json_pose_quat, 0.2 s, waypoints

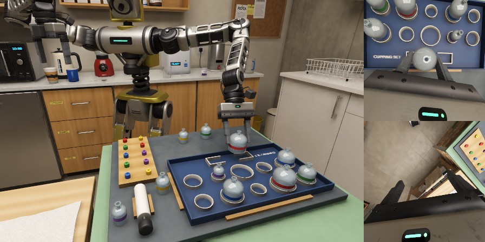R 393 -90 1130, 0 0 -100, 0 100 0, 110. L 344 574 898, 45 21 -87, 43 -90 0, 57. Base. Camera 956 593 1207, -87 -30 -38, -33 94 0
{"right": {"position": [0.393, -0.090, 1.130], "rotation": [0.001, 0.001, 1.000, 0.000], "gripper": 0.110}, "left": {"position": [0.344, 0.574, 0.898], "rotation": [0.056, -0.942, -0.215, -0.251], "gripper": 0.057}, "base": [0.000, 0.000, 0.000]}

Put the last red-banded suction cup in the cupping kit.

{"right": {"rotation": [0.000, 0.001, 1.000, 0.000]}, "left": {"position": [0.417, 0.598, 0.883], "rotation": [0.059, -0.940, -0.219, -0.253], "gripper": 0.049}}
